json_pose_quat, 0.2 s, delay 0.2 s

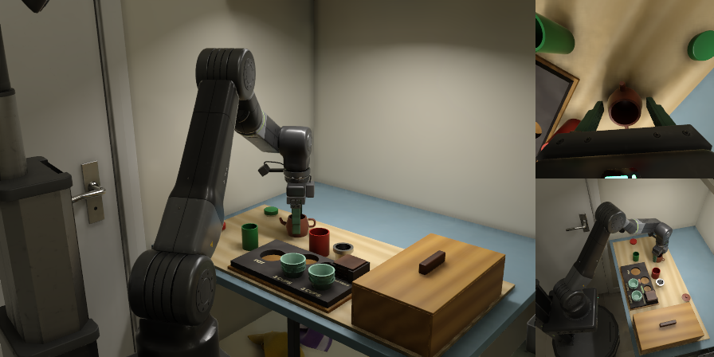R 579 288 40, 0 0 -100, 69 72 0, 76. Base. Camera -339 -805 641, 57 76 -32, 79 -61 -3
{"arm": {"position": [0.579, 0.288, 0.040], "rotation": [0.002, -0.373, -0.928, 0.000], "gripper": 0.076}, "base": [0.000, 0.000, 0.000]}

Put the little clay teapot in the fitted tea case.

{"arm": {"position": [0.579, 0.288, 0.039], "gripper": 0.055}}
